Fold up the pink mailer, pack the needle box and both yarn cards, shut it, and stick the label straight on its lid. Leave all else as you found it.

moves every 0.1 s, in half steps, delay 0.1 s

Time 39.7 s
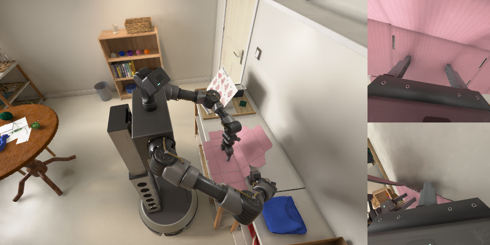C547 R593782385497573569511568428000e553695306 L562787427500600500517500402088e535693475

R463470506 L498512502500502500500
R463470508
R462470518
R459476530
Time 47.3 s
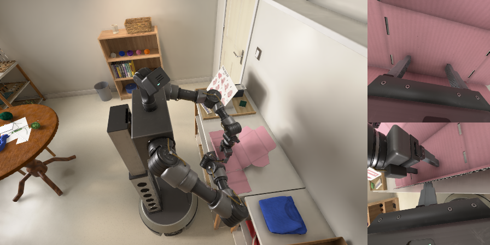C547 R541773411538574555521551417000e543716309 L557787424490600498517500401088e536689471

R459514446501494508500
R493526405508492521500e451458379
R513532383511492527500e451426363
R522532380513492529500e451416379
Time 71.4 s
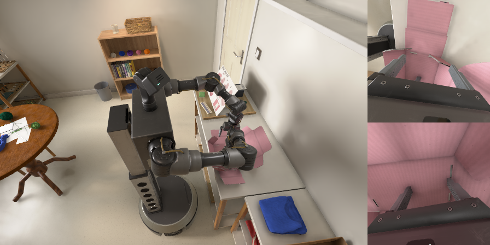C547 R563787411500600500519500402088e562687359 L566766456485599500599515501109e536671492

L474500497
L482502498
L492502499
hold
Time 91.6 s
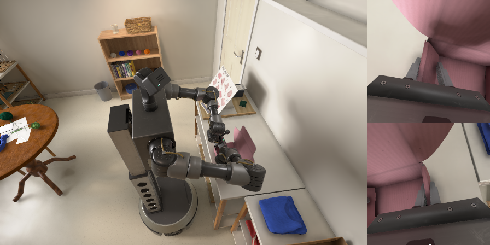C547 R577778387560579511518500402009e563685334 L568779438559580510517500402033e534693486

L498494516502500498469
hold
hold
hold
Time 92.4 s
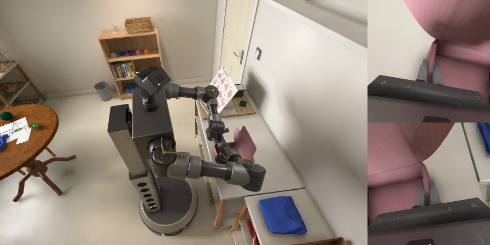C547 R576778387560579511517500401009e563685334 L568778441560579511517500401009e534692488

R522498484498520500500 L559498488500518500500e503474512
R528500481498526500500 L576500483500524500500
R532498477500530500500 L588498478500528500500
R532500477500532500500 L593498475500530500500
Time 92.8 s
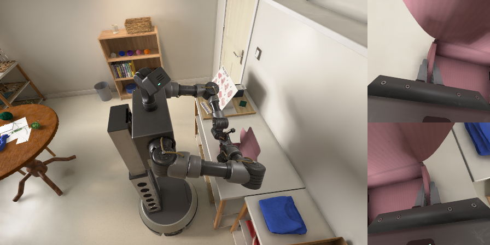C547 R581776384561579502503500400009e563685336 L580777439561579502503501400009e534687491

R530500479498530498500e503494534 L591498473500530498500
R528500483498528498500e504484543 L581500474500526500500
R523498486498524500500e503486532 L568500479498522500500
R517502492498516500500e502496516 L550504485500516500500
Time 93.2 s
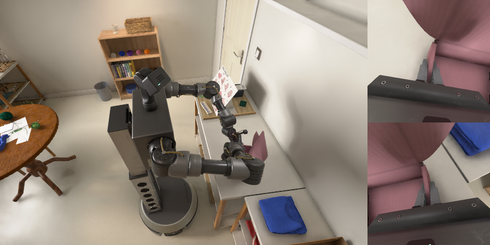C547 R587777379560579489481500402009e564684342 L598777433560579489481501402009e535684489

R511508495500510500500e499504510 L529506489500510500500
R504506496 L513506493
hold
hold
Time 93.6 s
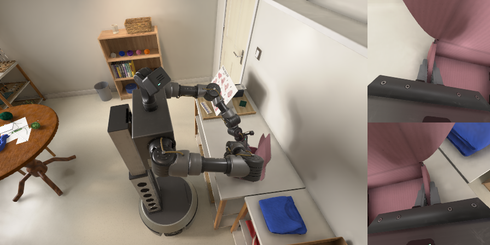C547 R590778378559579484473500404009e564684344 L606778431559579484472501404009e536686485

L500500502
R500500500
R500508500500500500500 L500506500
R498520498500502500500 L500520500500500500500
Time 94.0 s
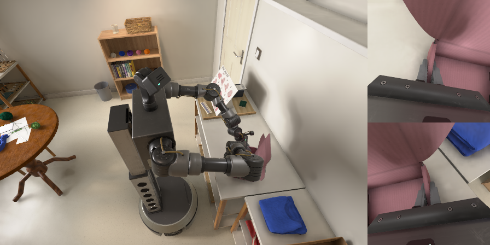C547 R590778378559579484473500404009e564684344 L606778431559579483472500404009e536686485

R498532498 L500528500
R498540498 L500536500
R498544498 L500542498
R498548498 L500546500
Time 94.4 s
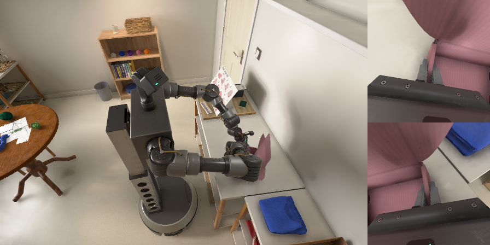C547 R590778378560578483472500404010e563685344 L606778431560579483473500404009e535687484

R498544498500502504505 L500548500500502502506
R500542498500502502500
hold
hold
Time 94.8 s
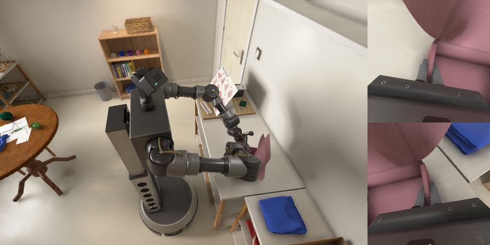C547 R590780378559579484473500404010e563686344 L606779431560578483473501404009e535688484

hold
hold
hold
hold
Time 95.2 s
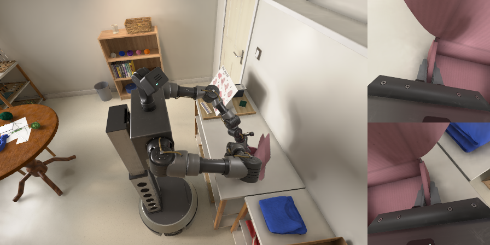C547 R589780378557581484472500404010e563686343 L605780431558580484473501404010e535688483

R504530496
hold
hold
R504530496497502492510 L504534498499502494510
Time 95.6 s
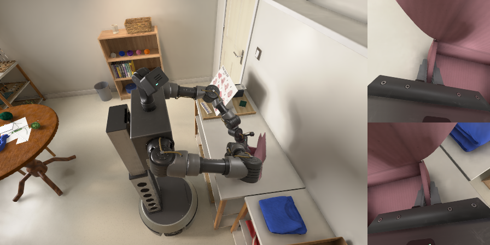C547 R589781378556581484472500404010e563686343 L605780431557581484472501404010e535688482

R504530496497502492505 L504534498499502494505
hold
R507528495 L506532499497500492500
L506530499
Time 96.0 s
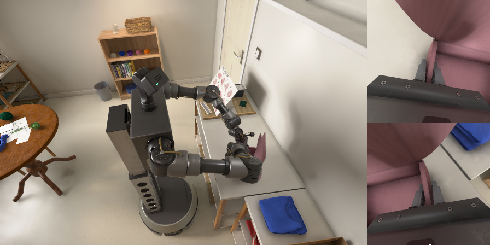C547 R589781378555582485472501404014e563685343 L605781431555582484472501404015e536688482

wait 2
R507528495 L506532499
L506530499
R507512495 L506516499
R507496495495500489520 L506498499497500490520
R509480495 L506482499
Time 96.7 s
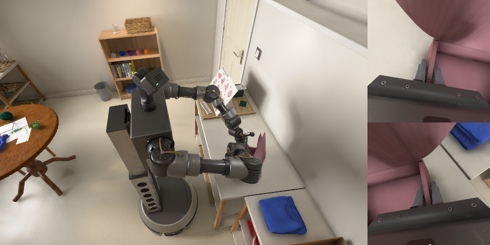C547 R589781378555582485472501404015e563685342 L605781431555582484472500404015e536688482

R506470497e504474522 L506472499
R502474500 L502476498
hold
R500500498498502498500
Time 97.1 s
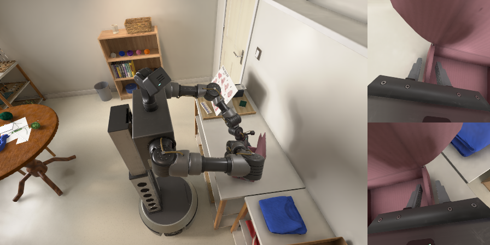C547 R590776378558580484472500404035e564681345 L606777430558580483472500404035e536685485

R502504498 L502502500
hold
hold
hold
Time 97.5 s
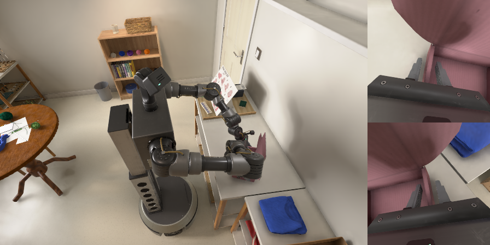C547 R590776378559579482472500404035e564682346 L606776431559579483472500404035e536685485

R485462505e506452525 L485462505e502464516
R473428507e505406549 L471426509
R471422507 L455402526
R474446501500498500500e497426532 L438412542500496502500
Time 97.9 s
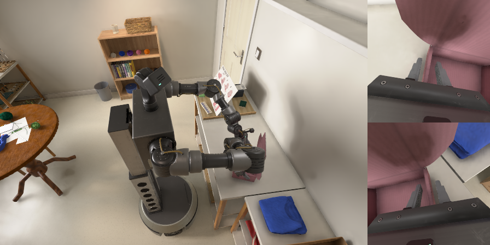C547 R588769378559579483472500404035e565672350 L603769431559579483472500404035e536678489

R478458500502490504500 L422434559499482506500
R480464500503482508510 L411462570499470510540
R474470497505476513500 L404482579501464514500e486466543
R468472497507474513500 L400490581501462514500e489468531
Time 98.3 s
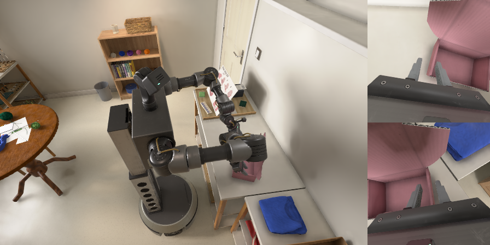C547 R583759379558581488478501402035e564659351 L588755443558581489483499401035e533666502

R464474495507472513500 L397494584501460514500e487470527
R460476494507470513500 L395494586501460514500
R461480492507470513500 L395494584501460514500
R459484490507470513500 L398492582501462514500
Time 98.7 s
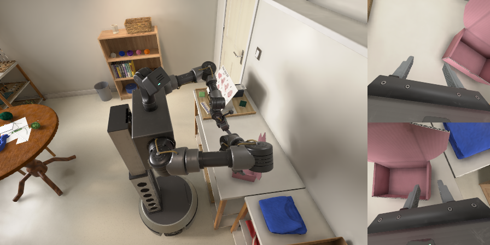C547 R575753378551586502498504400045e564654336 L567753459551586503510498401075e530660509

R459486490507470513500 L397494584501462514500e486468521
R461486490507474513500 L404494577501464512500e489452507
R475490494505484509500 L437496550501476508500e494460497
R490496499 L476498522e499480494
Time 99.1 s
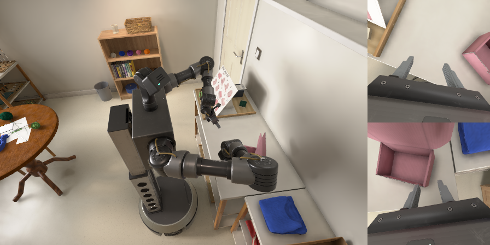C547 R567750376542590516518509402045e560653318 L547751476542590515536499407075e527653514

hold
L502502502
hold
hold
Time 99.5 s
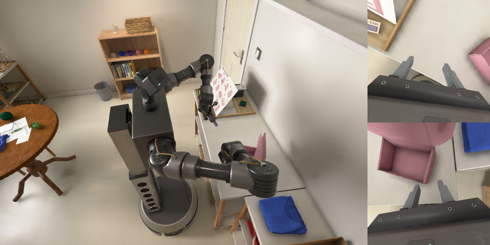C547 R566749376540590518520511403045e560653316 L544751479539590517540500408075e527650513

hold
R498500498
L500500500
hold
